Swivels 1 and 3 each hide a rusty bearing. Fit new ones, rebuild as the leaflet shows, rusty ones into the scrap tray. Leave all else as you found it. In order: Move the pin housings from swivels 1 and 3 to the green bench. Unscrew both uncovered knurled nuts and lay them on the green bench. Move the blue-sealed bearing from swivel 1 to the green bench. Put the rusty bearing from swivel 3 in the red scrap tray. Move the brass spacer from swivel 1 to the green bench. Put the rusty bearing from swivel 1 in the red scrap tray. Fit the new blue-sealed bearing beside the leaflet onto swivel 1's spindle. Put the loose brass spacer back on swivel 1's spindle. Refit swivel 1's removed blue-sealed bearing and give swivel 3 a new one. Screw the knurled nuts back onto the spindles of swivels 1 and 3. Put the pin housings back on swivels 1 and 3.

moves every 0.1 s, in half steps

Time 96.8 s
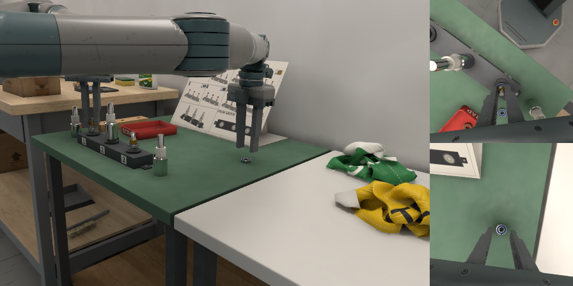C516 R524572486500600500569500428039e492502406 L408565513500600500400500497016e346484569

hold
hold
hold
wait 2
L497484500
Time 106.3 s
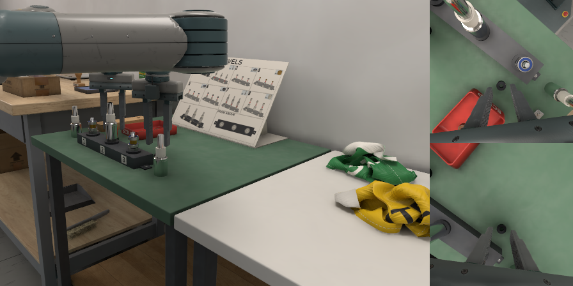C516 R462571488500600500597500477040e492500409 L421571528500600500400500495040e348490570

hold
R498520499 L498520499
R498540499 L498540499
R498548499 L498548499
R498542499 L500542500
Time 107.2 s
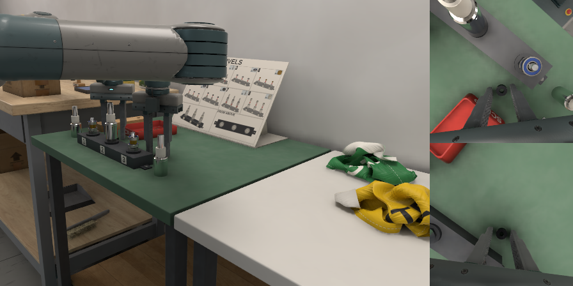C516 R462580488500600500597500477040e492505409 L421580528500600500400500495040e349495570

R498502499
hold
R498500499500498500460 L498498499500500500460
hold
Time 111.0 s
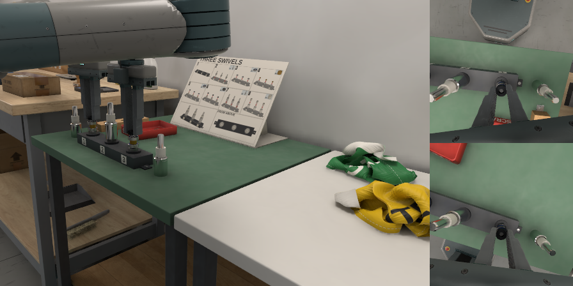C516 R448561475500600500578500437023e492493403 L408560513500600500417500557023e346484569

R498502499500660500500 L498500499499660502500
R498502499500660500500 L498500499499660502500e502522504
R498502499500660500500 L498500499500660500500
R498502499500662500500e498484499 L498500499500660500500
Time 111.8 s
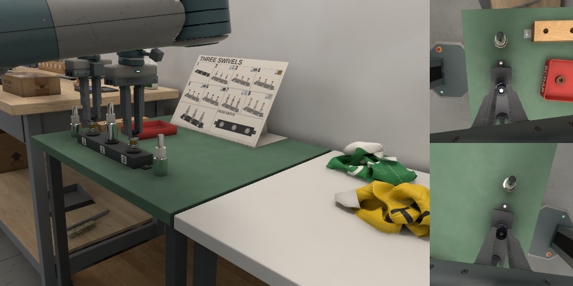C516 R448561475500600500427500432023e492489403 L408561513500600500567500574023e346490570

R498502499500660500500e497482500 L498500499500660500500
R498502499500660500500 L498500499500660500500
R498502499499660502500 L498500499500660500500e500516503
R498502499499660502500 L498500499498660499500
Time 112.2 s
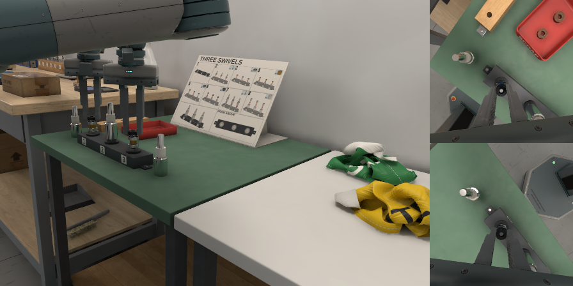C516 R448561475500600500400500500023e491486402 L408561513500600500600500508023e347493571

R498502499499662502500 L498500499500660500500
R498502499500662500500e495478503 L500500500500660500500
R498502499500660500500 L500500500500660500500
R498502499500660500500 L500500500500660500500e503516500
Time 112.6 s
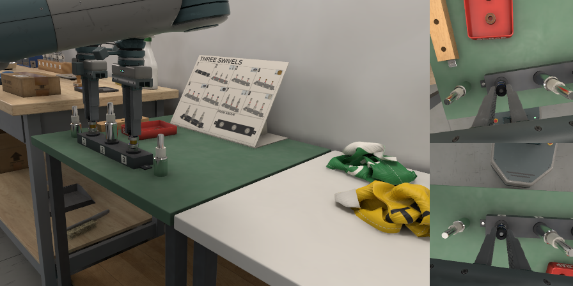C516 R448561475500600500434500575023e491483402 L408561513500600500572501430023e347495571

R498502499499660502500 L500500500498660499500
R498502499499660502500 L500500500498660499500
R498500499499658502500e495482503 L498500499498656499500
R498500499500622500500 L500500497500620500500
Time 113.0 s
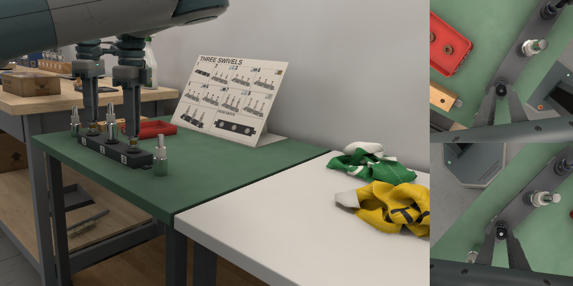C516 R448561475500600500513500599023e490480403 L408561513500600500495500400023e347498571

R498500499500576500500 L500500497500574500500
hold
hold
hold
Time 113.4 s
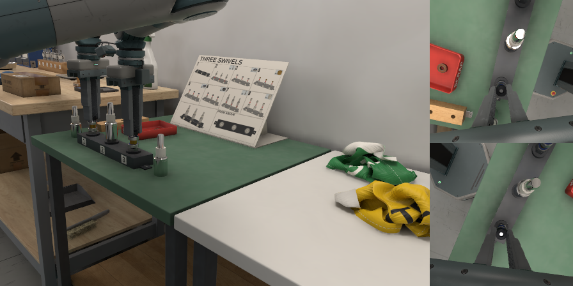C516 R448561475500600500544500590023e489478403 L408561513499600500463500407023e347499571

hold
R498500499500500500511 L500500497498500499511
hold
hold
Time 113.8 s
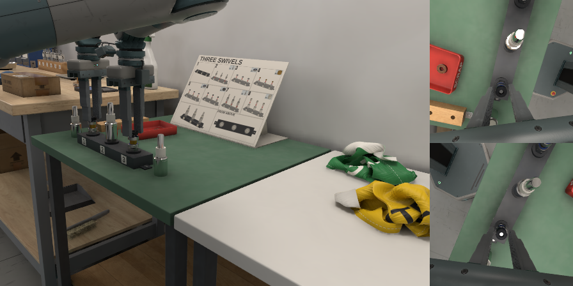C516 R448561475500600500545500589034e489478403 L408561513500600500463500407034e347499571

hold
R498498499500498500500 L497498500501498498500
R498498499500462500500 L497498500501462498500e497492500
R498498499500416500500 L497498500500416500500
R498498499500374500500e507520498 L498498499500374500500
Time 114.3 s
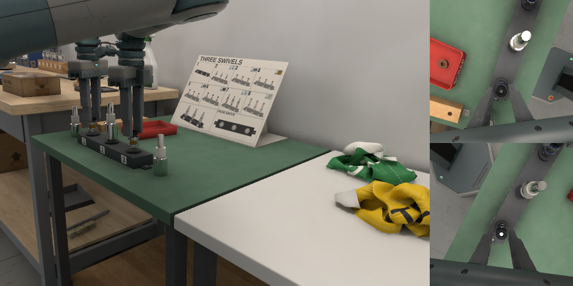C516 R448561475500600500537500593034e490479403 L408561513500600500471500404034e347498571

R498498499500352500500 L498498499500352500500
R498498499500344500500 L500498500500344500500
R498500499500342500500e505522504 L498498499500342500500
R498500499500340500500 L498498499500340500500
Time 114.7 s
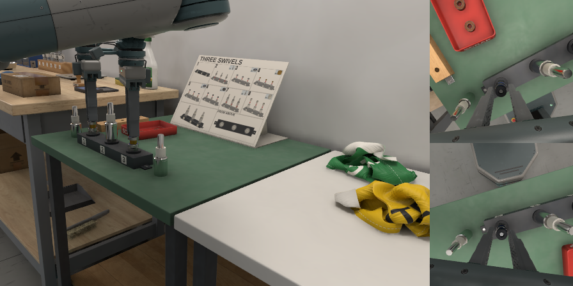C516 R448561475500600500453500588034e491482403 L408561513500600500554500416034e346496571

R498498499500340500500 L498498499500340500500e498480499
R498498499500340500500 L498498499500340500500
R498498499500340500500e504520501 L498498499500340500500
R498498499500340500500 L498498499500340500500
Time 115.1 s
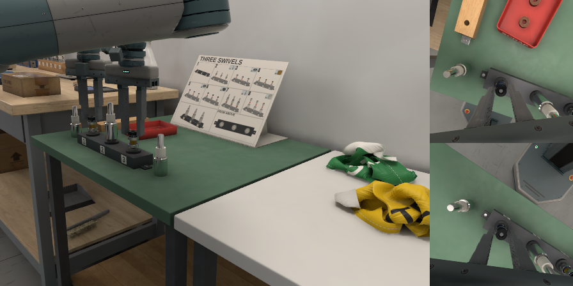C516 R448561475499600500403500523034e491486403 L408561513500600500599500486034e346493571

R498498499501340498500 L497498500500340500500
R497498500501340498500e503518503 L497498500500340500500
R497500500500340500500 L498498499500340500500
R498498499500340500500 L498498499500340500500e498482499
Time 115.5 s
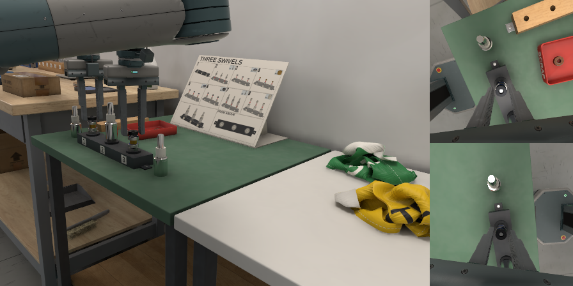C516 R448561475500600500413500450034e492488403 L408561513500600500582500557034e346491571

R498498499500340500500 L498498499500340500500
R498498499500340500500e503514500 L498498499500342500500
R498498499501342498500 L498498499500342500500
R498498499501342498500 L498498499500340500500e500480497
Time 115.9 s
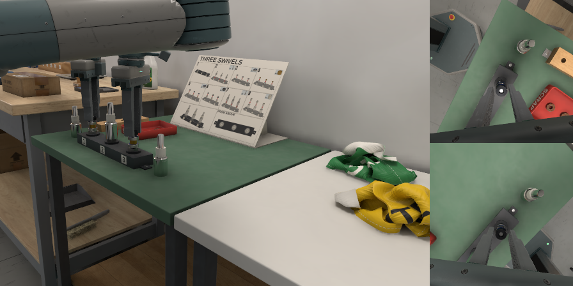C516 R448561475500600500491500400034e492490403 L408561513500600500501500600034e346488570

R498498499501340498500 L498498499500340500500
R498498499500340500500 L498498499500340500500
R498498499500340500500e502516501 L498498499500340500500e497478497
R498498499500340500500 L498498499498340499500
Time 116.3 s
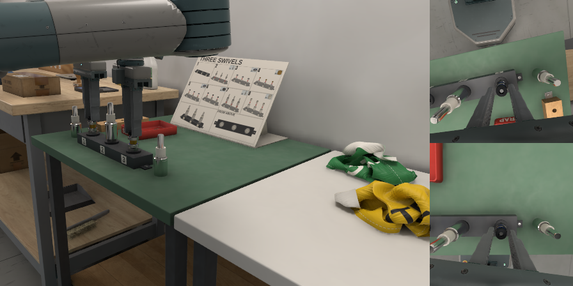C516 R448561475500600500569500428034e492493403 L408561513500600500425500566034e346485570

R497498500500340500500 L498498499498340499500
R497498500500340500500e503516500 L497498497500342500500
R497498500500370500500 L498498499500370500500
R500498500500416500500 L498498499500416500500
